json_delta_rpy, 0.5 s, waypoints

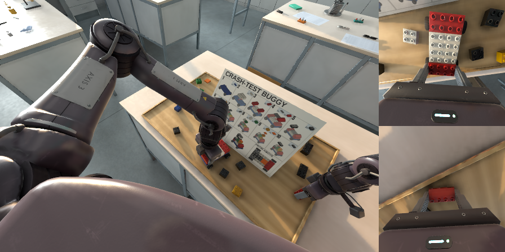R 405 -367 26, 0 0 -100, -70 71 0, 63. L 398 53 64, 0 0 -100, -62 -78 0, 63. Base. Head 21 55. Camera 123 23 683, 53 20 -83, 36 -93 0

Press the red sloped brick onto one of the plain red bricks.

{"right": {"position": {"x": 0.4, "y": 0.7, "z": 0.2}, "rotation": {"roll": -0.1, "pitch": -0.3, "yaw": 0.3}, "grip": 0.46}, "left": {"position": {"x": 0.1, "y": 0.3, "z": -13.0}, "rotation": {"roll": 0.2, "pitch": 0.0, "yaw": 0.6}, "grip": 0.46}, "base": {"forward": 0.0, "left": -0.2, "turn_left": 0.0}, "head": {"pan": -0.1, "tilt": 0.0}}
